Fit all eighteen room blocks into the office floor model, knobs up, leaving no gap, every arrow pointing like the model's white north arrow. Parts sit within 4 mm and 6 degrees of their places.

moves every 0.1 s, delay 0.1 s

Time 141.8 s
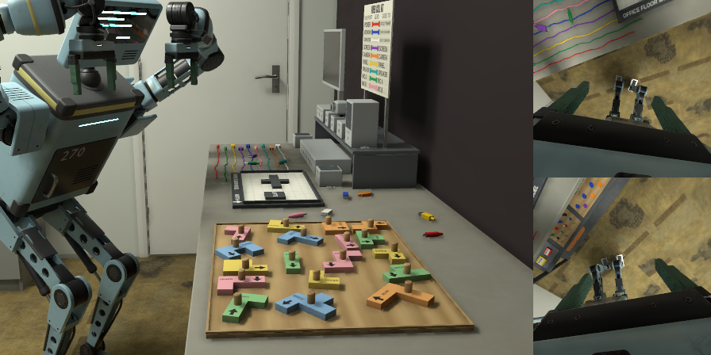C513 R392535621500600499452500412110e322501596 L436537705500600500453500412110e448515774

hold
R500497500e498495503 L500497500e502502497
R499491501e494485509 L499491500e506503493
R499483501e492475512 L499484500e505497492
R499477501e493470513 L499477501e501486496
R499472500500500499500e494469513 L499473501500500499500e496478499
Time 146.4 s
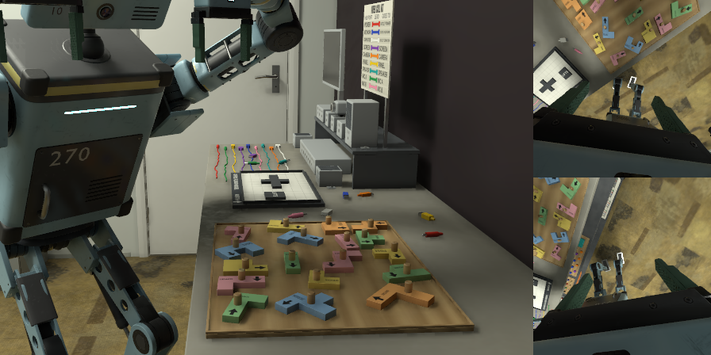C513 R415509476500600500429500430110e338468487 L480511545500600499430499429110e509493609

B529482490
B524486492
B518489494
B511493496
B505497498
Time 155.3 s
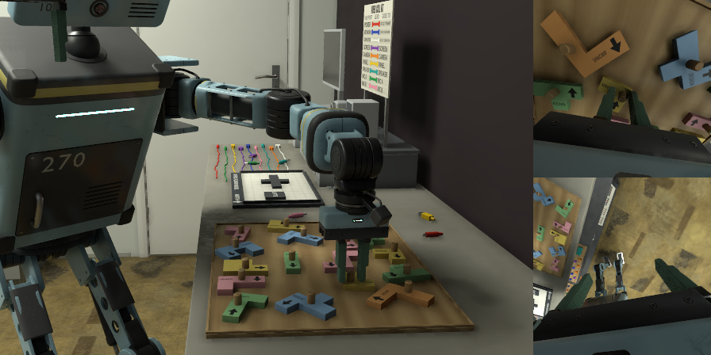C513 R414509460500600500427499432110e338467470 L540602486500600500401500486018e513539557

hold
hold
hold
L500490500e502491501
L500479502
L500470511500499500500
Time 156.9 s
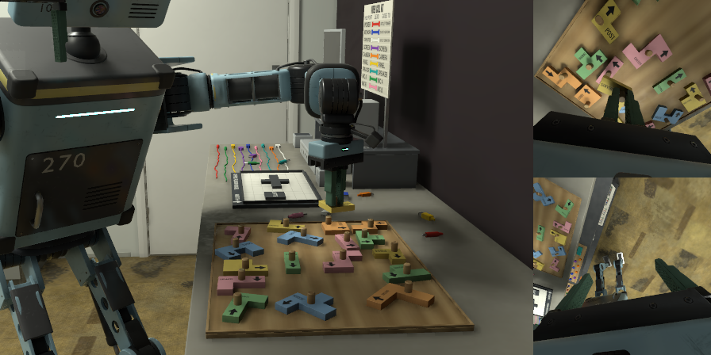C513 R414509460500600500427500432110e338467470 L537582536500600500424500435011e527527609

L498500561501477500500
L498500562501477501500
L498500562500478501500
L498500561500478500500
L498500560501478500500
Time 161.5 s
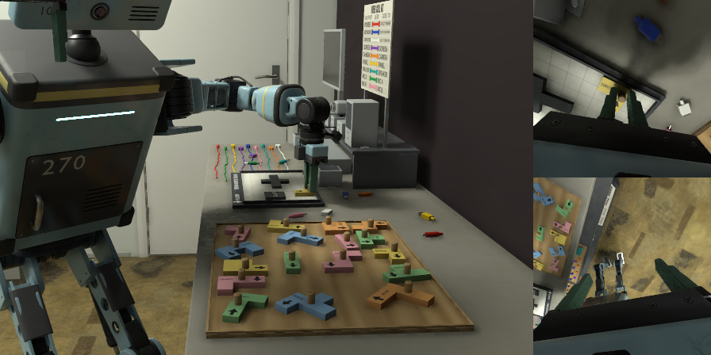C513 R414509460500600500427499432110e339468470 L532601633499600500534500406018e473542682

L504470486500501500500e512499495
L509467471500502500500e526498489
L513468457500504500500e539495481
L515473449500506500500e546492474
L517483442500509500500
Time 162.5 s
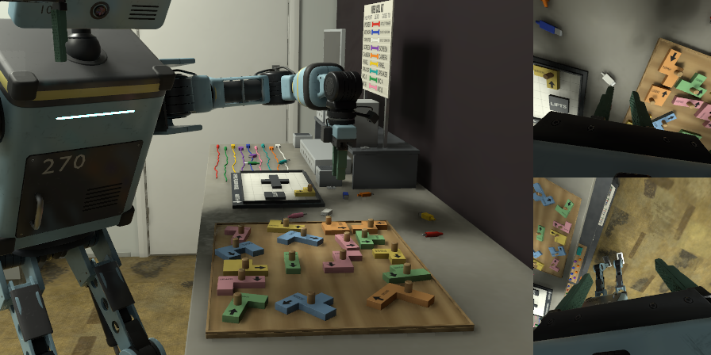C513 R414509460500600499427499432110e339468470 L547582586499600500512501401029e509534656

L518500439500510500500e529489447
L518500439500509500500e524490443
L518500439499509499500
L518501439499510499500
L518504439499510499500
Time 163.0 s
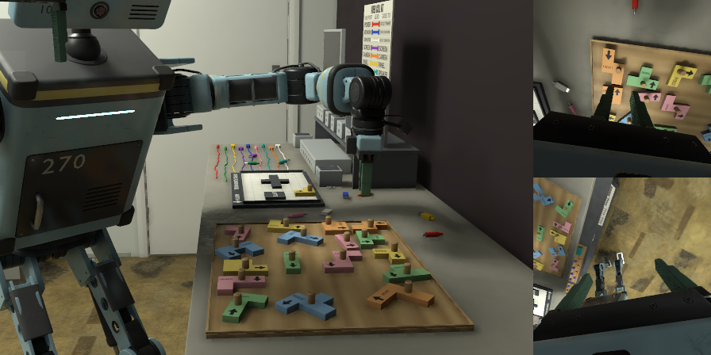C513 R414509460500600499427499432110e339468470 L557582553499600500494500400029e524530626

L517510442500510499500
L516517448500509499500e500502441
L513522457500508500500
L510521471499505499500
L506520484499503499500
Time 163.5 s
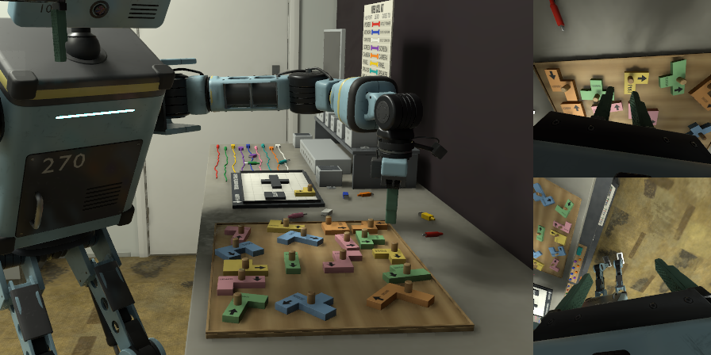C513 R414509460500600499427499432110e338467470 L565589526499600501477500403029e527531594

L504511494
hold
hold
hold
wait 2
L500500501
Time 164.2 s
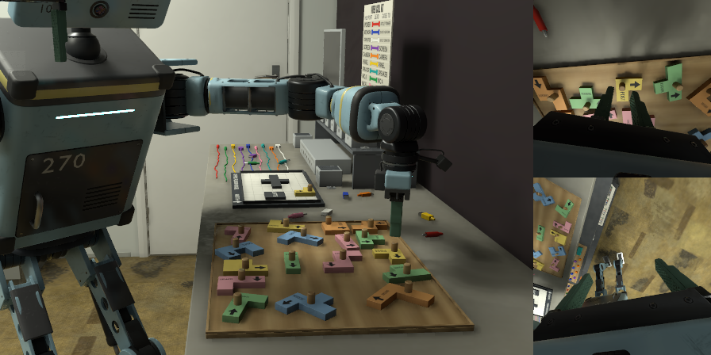C513 R414509460500600500427499432110e338467470 L567593523500600500476500403029e526534588

hold
hold
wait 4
L500507499
L500514499
L500518499
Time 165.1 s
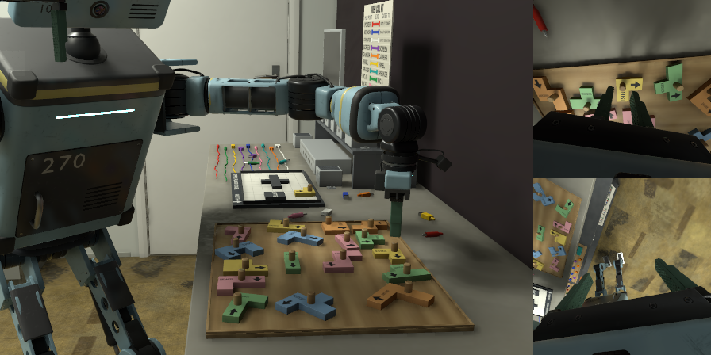C513 R414509460500600500427499432110e338467470 L567594523500600500476500403029e526534588

L501517499
L500513500
L500509501
hold
hold
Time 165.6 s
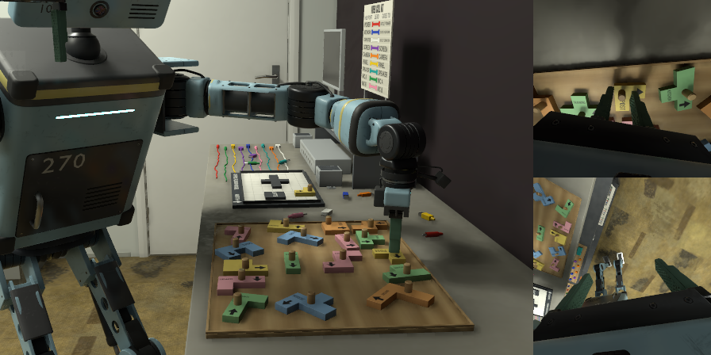C513 R414509460500600500427499432110e338467470 L567602523500600500476500403029e526538587

L500500500500500500470
hold
hold
hold
hold
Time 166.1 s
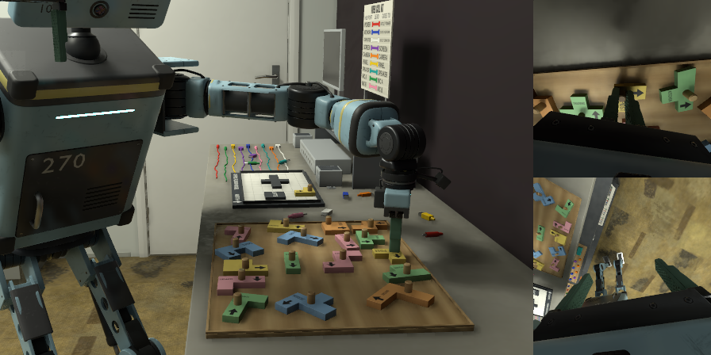C513 R414509460500600500427499432110e338467470 L567602523500600500476500403012e526538588

hold
L500490500
L500478502
L500469512500499500500
L499466525500497500500e505481528
L499472542500493500500
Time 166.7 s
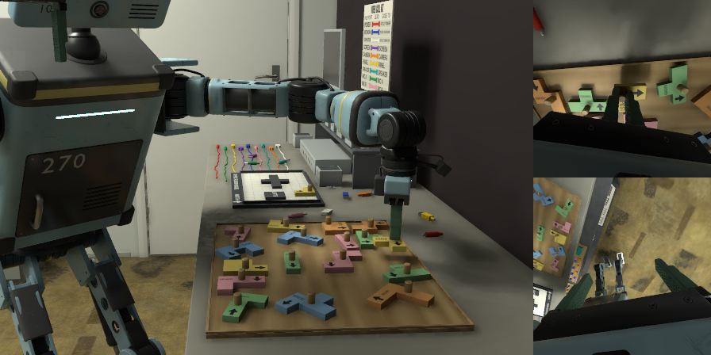C513 R414509459500600500427500432110e338467470 L567594525500600500476500403011e526535591

L499482555500488501500
L499491562500484501500
L498497563501481501500
L498500563501480500500
L498500562500480500500
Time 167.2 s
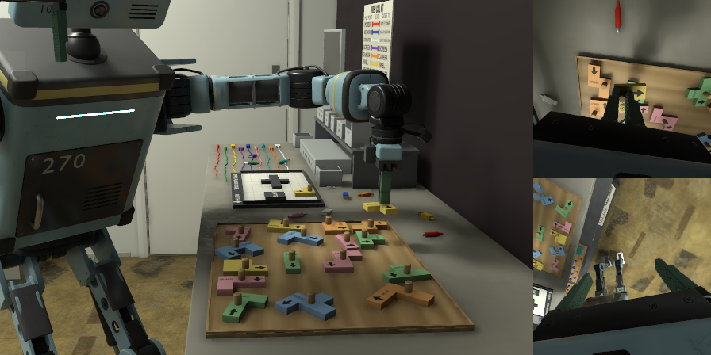C513 R414509460500600500427500432110e339468470 L565586554500600500500500400011e526531620

L498500562500481501500
L498500563500481501500
L499500564501480500500
L499500562501480500500
L498500556500481500500
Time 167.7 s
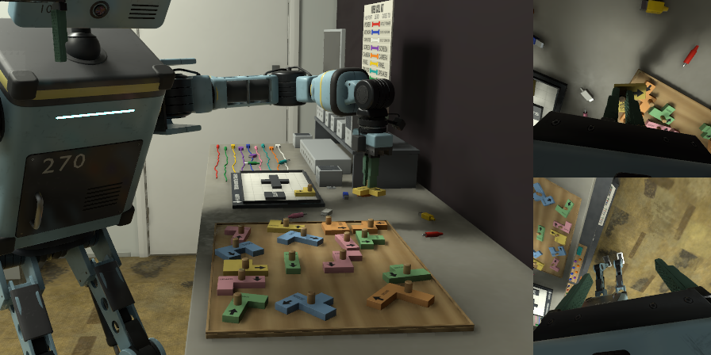C513 R414509460500600500427500432110e338468470 L563586588500600500536500407011e515534647

L498500550500483500500
L499500538500487500500
L500499526500492500500
L500500512501496500500
L500500504
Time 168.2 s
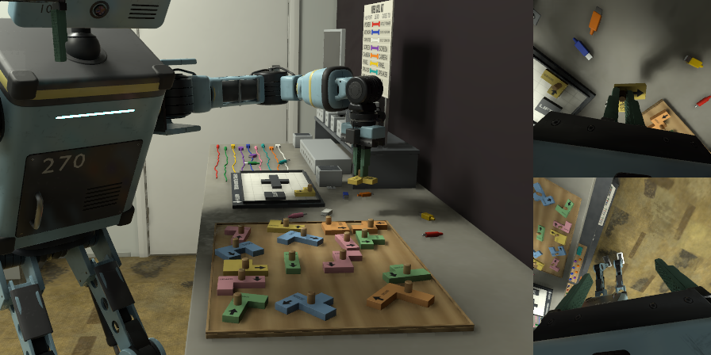C513 R414509460500600500427500432110e338468470 L562586611500600499560499420011e504535662

hold
hold
B500500501
B501499508
B503497522
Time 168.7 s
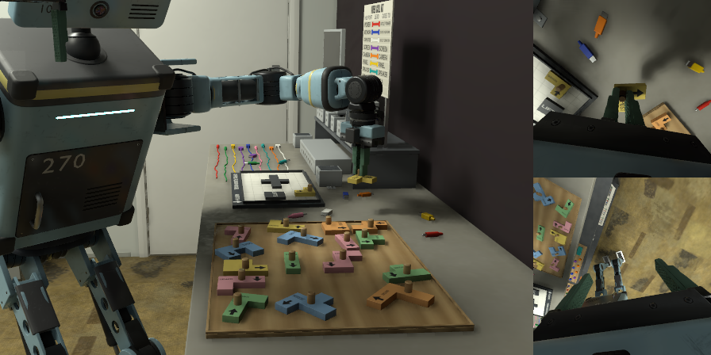C513 R415509460500600500427499432110e339467470 L562586613500600500562500421011e504535662

B505494538
B507492552
B508491562
B509491568
B509490570
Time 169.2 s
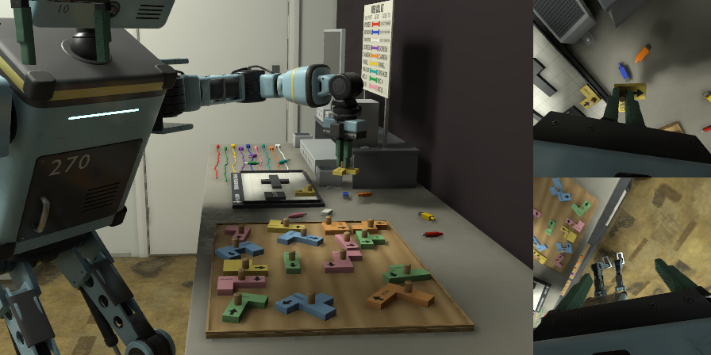C513 R434509462500600499440499420110e355467460 L552586638500600500574500433011e489535675

B509490568
B509491563
B507493553
B505494540
B503496525
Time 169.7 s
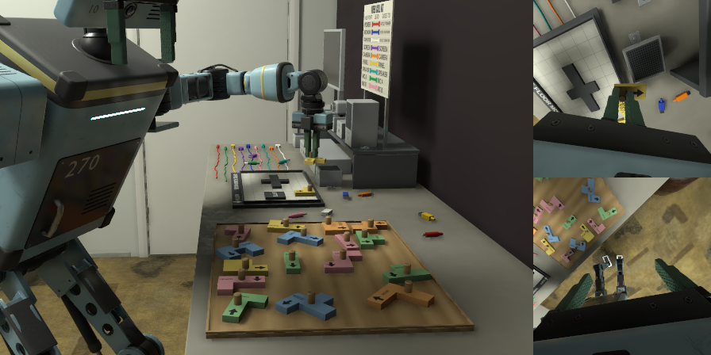C513 R459509469500600499460499408110e383467449 L533586668500600500588500452011e461535690

hold
hold
hold
hold
hold
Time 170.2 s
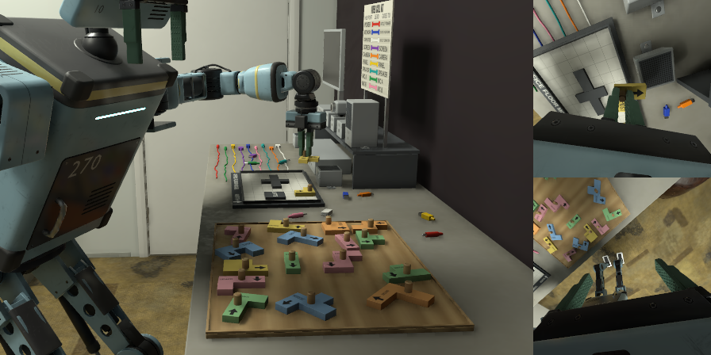C513 R461509471500600499463499407110e389467448 L530586672500600500589500455011e456535692

L499499501500499500500
L496496508500496500500
L493493516500492500500
L488494528499489500500
L484498536499489500500
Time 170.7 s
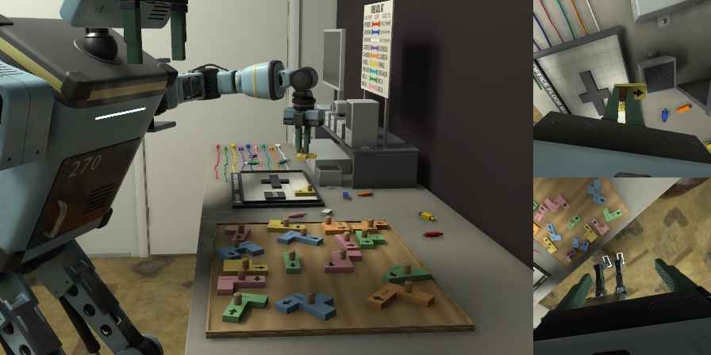C513 R461509471500600499463499407110e389467448 L528584676500600500592500462011e454535693

L483508538500489500500
L485517534500490501500
L490520523500491501500
L494518511500494500500
L498511503501497500500
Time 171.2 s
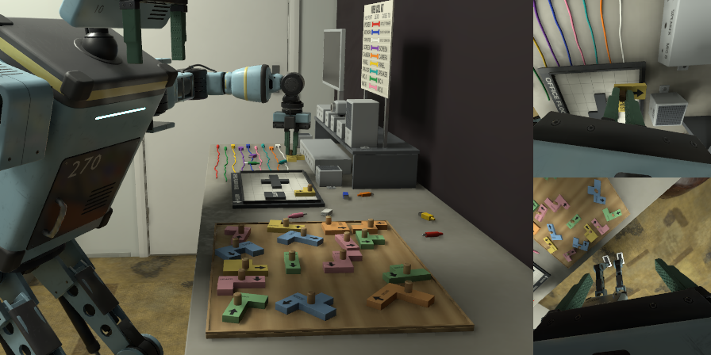C513 R461509471500600499463499407110e389468448 L520590693499600499598501480011e444535695

L500503501
L500500500500500500500
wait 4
L501500499
hold
L500500499
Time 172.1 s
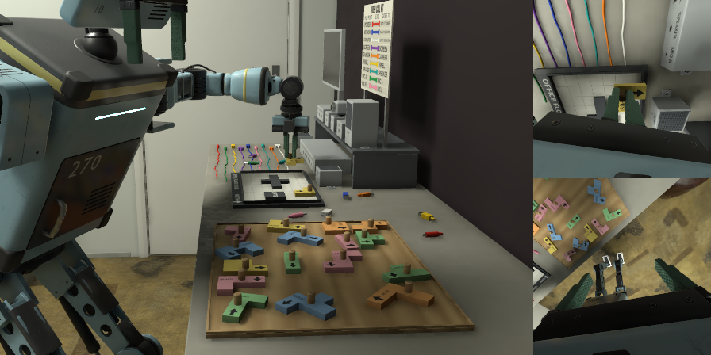C513 R461509471500600499463499407110e389467448 L520592693499600500598501481011e444535696

hold
hold
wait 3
L499501504500499500500
L497503507
L497506505
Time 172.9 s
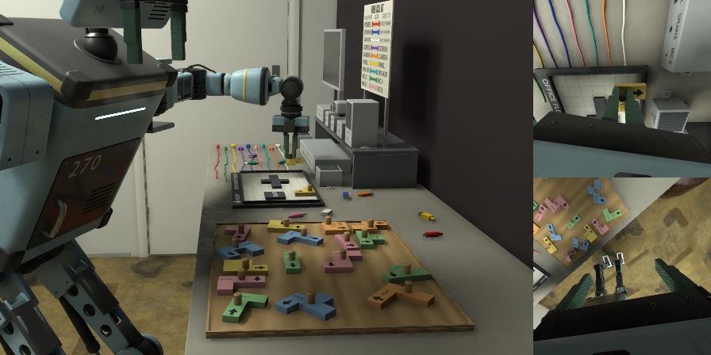C513 R461509471500600499463499407110e389467448 L520592694499600500598501482011e443535696

L499508502e498505501
L500511500e500504500
L501512500
L500511500
L500508500500500499500
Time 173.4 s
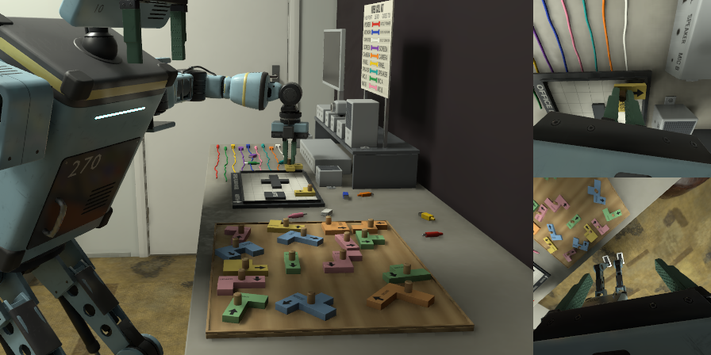C513 R461509471500600499463499407110e388467448 L519598695499600500598501482011e443536696

L500507500
L500506501
L501505501
L501504501
hold
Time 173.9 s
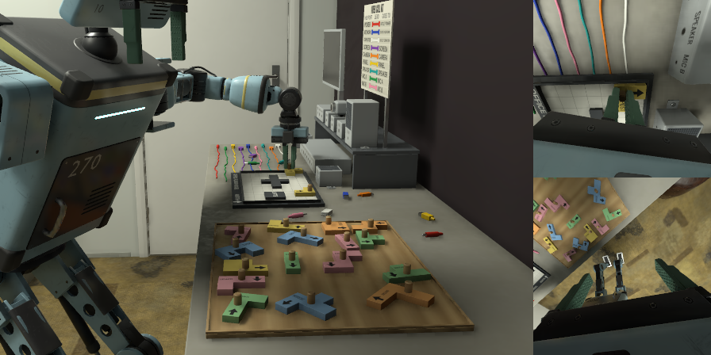C513 R461509471500600499463499407110e388467448 L519601695500600500598500482011e443536696

L500501500
hold
hold
L500500500500500500510
L500500500500500500507
hold
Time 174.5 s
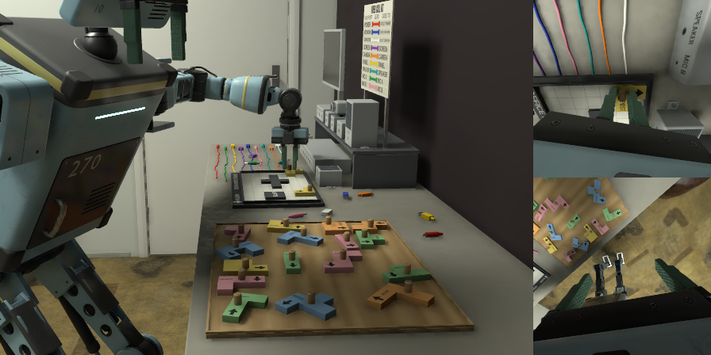C513 R461509471500600499463499407110e388467448 L519601695500600500598500482021e443536696

hold
hold
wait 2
L500489500
L500478497500500500511
L499470484500502500500
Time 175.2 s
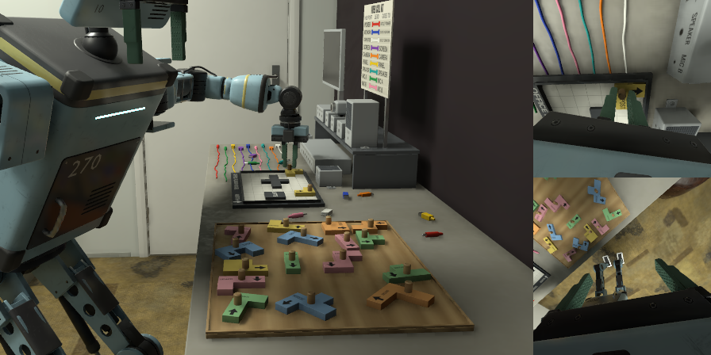C513 R461509471500600499463499407110e388467448 L520598695500600500598500482018e443536696

L497467470500505500500
L496468456500513500500e504500499
L495473446500520501500e509501498
L495484440500525501500e513501497
L494493436500528500500e518500496
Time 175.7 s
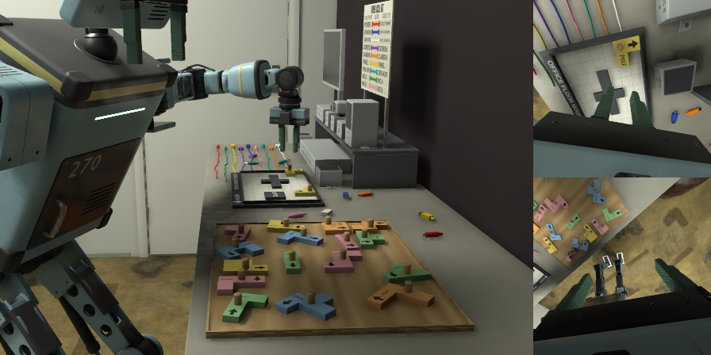C513 R461509471500600499463499407110e389468448 L518583674500600500592500461029e444535695

L494499436499529500500
L494500435499529501500
L494501436500529501500
L494501436499529500500
L494500436499529500500
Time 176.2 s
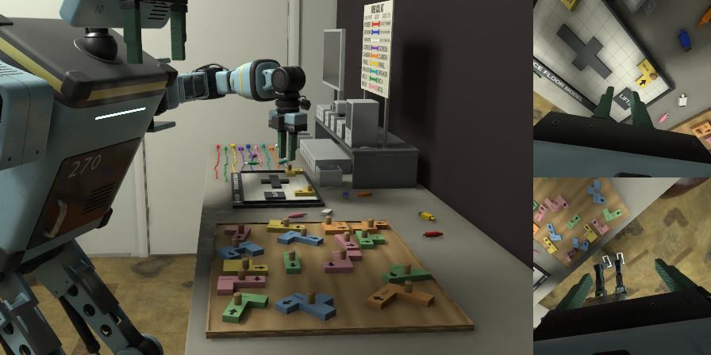C513 R461509471500600499463499407110e389467448 L515582639500600501558501419029e458534691

L493500436499529500500
L494500437500529500500e545496471
L494500437500529500500e545494465
L491500437499528500500
L487501437499529501500
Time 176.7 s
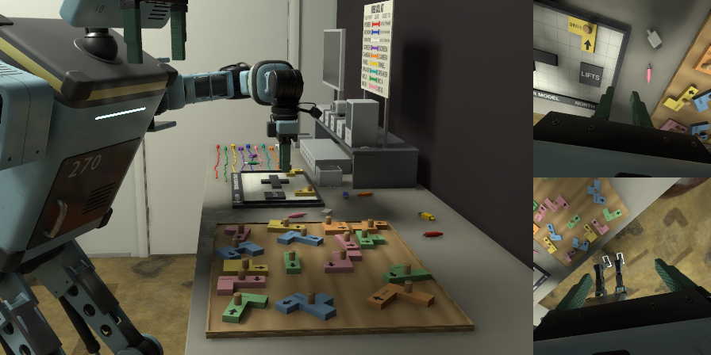C513 R461509471500600499463499407110e389467448 L513582604500600501507501400029e481532677

L484500439500529501500
L480500439500529500500e535495447
L477500439499529500500e530495447
L477500441499528500500e525496444
L477500441499528500500
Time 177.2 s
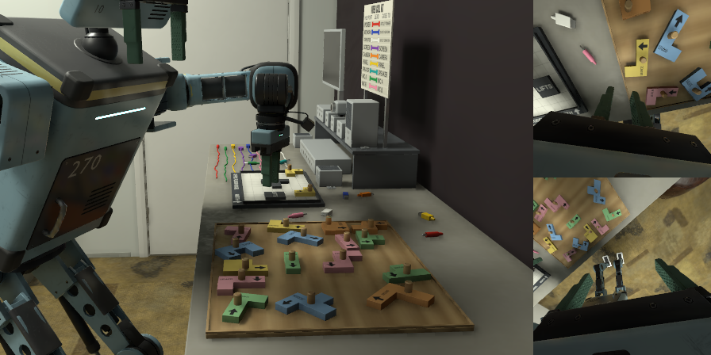C513 R461509471500600499463499407110e389467448 L503582571500600501454500411029e502531650

L476501440499529500500
L476505442500529500500
L477509443500528500500e506503438
L479515449499526500500e501506444
L483520458499522500500e498510455
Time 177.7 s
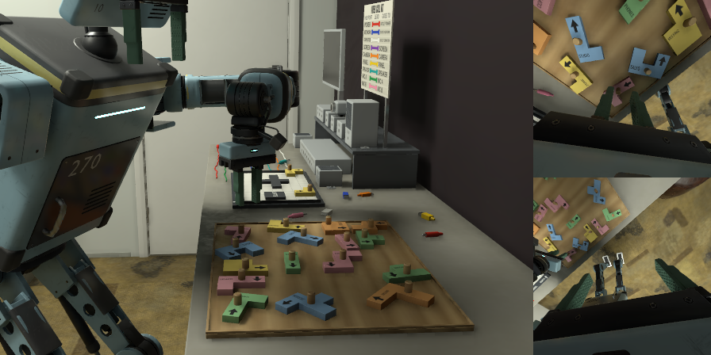C513 R461509471500600499463499407110e389467447 L491585539500600501415500447029e510531616

L489521471499515500500
L493519483499508500500
L497511493
hold
hold
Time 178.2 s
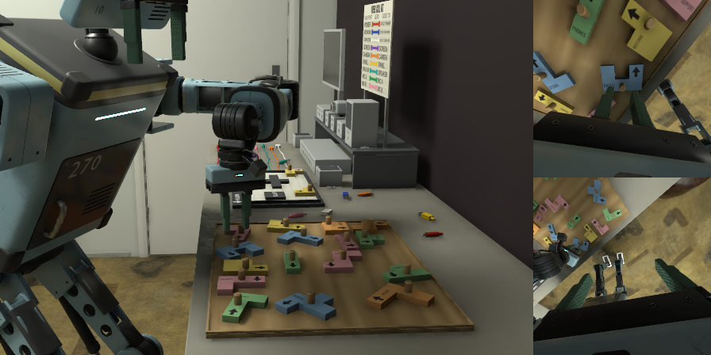C513 R461509471500600499463499407110e389468448 L487593528500600500406500465029e509536601

hold
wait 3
L500507500
L499514499
L499518499
L500517500
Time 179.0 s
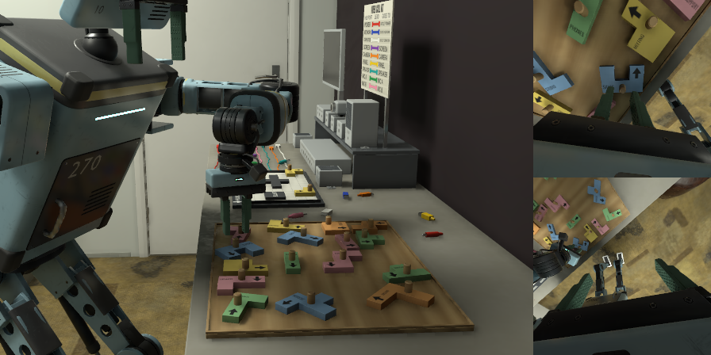C513 R461509471500600499463499407110e389468448 L487596528500600500407500464029e509538601

L500514500
L500508500
L500503500
hold
hold
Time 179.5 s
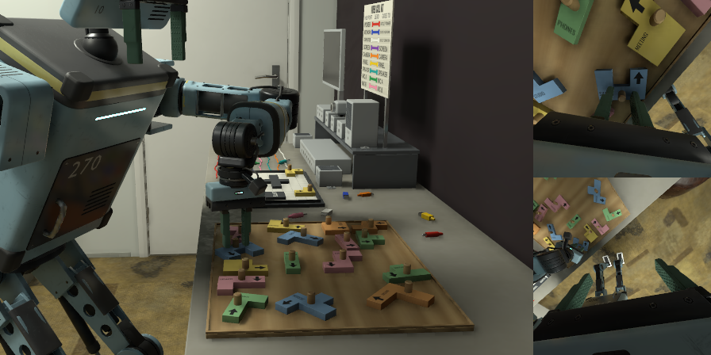C513 R461509471500600499463499407110e389468448 L487602528500600500407500464029e509542601

L500500500500500500470
hold
hold
hold
hold
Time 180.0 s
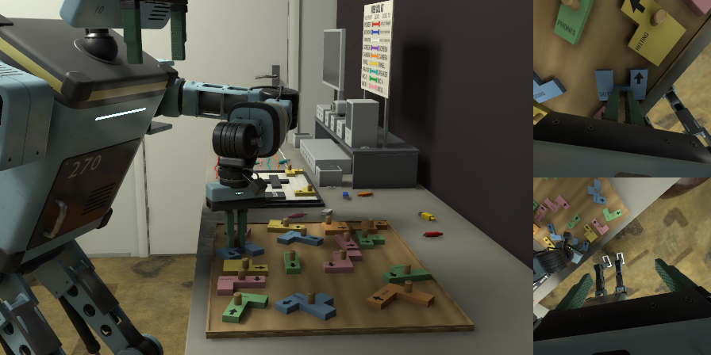C513 R461509471500600499463499407110e389468448 L487602528500600500407500464011e509542601

hold
L500490500
L501478502
L505469512e503480514
L510465524500498500500e504477527
L516466538500495500500e503481540
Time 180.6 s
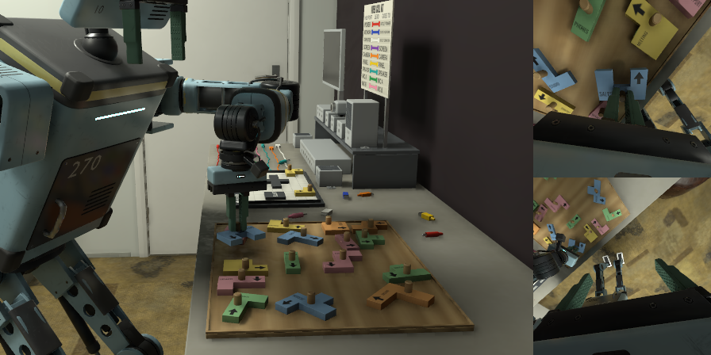C513 R461509470500600500463500407110e389468448 L488592531500600500407500464011e509537603

L519472548501493501500e501486551
L522482555501490501500e497491560
L524492558501489500500e492498563
L524498559501488500500e487502563
L524500559501488500500e482501560
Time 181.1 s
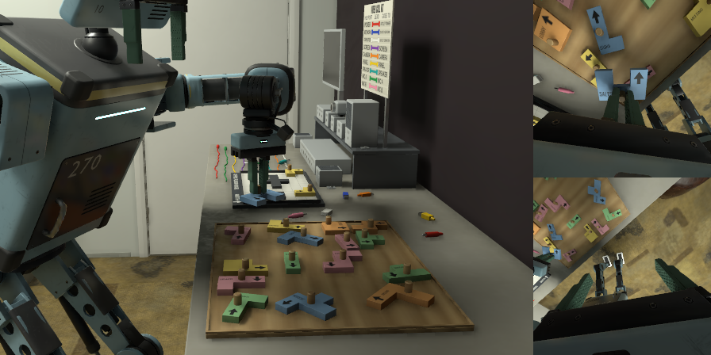C513 R461509471500600500463500407110e388467448 L499582559500600500414500449011e508531632

L524500558500489500500e476501560
L523499558500489500500e472502556
L521500559501488500500e469502552
L518502561501488500500e466505547
L514499561501488500500e462503545
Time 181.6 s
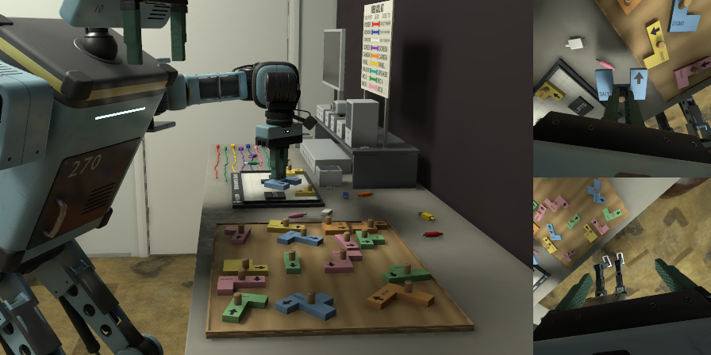C513 R461509471500600500463500407110e389468447 L510582591499600500427499432011e494532663

L510499563501488500500
L505500563500489500500
L500501563500489500500
L494500562501488500500
L490499562501488500500e449503527
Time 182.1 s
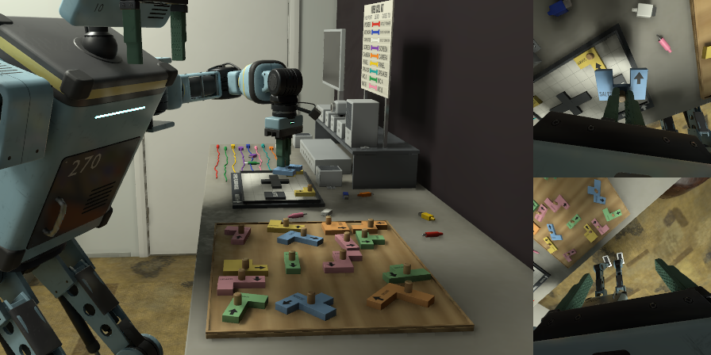C513 R461509471500600499463500407110e388467447 L512582625499600500444499417011e470533685

L485499561501488500500e446505524
L480500560500488500500e444506518
L476500558500489500500e443506514
L472500557501489501500
L470501556501488500500
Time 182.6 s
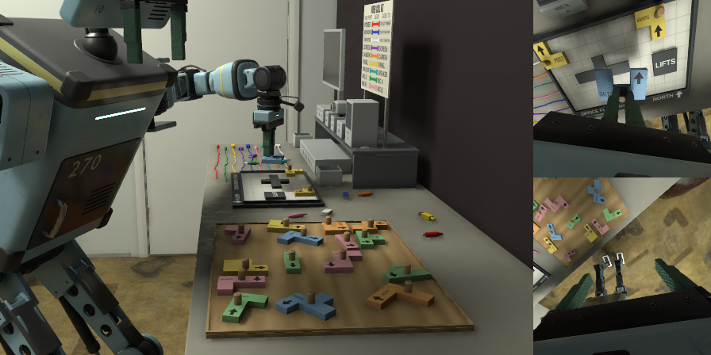C513 R461509471500600499463500407110e389468448 L501582657499600500463499407011e439536696

L469504554501488500500
L473511547500490500500e454504498
L478518539500492501500e464506497
L486521526501495501500e479505497
L492520514501497500500e487501498
